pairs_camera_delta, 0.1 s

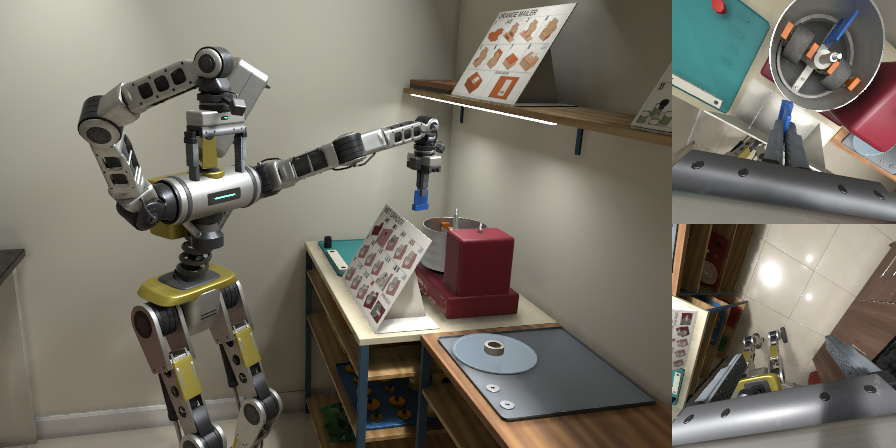R -237 -107 1209, -2 96 27, -60 21 -77, 110. L 271 -100 1907, -3 96 28, 53 25 -81, 5. Base. Camera 749, 2 -96 -27

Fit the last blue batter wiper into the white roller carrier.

L: position x=+39 y=+17 z=+4 rotation rx=-0.5 ry=+11.2 rz=+2.5 grip=-5 | base forward=+0 left=+0 turn_left=+0.0
